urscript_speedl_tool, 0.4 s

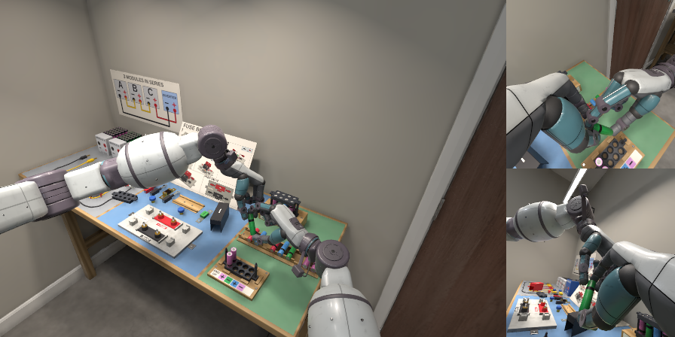R 28 574 650, -70 54 46, -19 -77 61, 39, tips 21 17 153, 22 97 155, 9 56 79. L 13 553 677, 5 91 -42, -79 -22 -57, 6, tips 22 -38 153, 24 -74 156, 9 -55 93. Base. Camera 1622, 2 50 86, 100 -4 0

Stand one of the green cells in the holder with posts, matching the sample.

speedl(in_tool([0.000, 0.000, 0.000, 0.00, 0.00, 0.00]), a=5) # right
rq_move(204) # right
set_thumb([0.000, 0.000, 0.000]) # right
set_index([0.000, 0.000, 0.000]) # right
set_middle([0.000, 0.000, 0.000]) # right
speedl(in_tool([0.000, 0.000, 0.000, 0.00, 0.00, 0.00]), a=5) # left
rq_move(255) # left
set_thumb([0.004, -0.016, -0.007]) # left
set_index([0.004, 0.020, -0.010]) # left
set_middle([0.000, 0.003, -0.010]) # left
set_base([0.000, 0.000, 0.000])
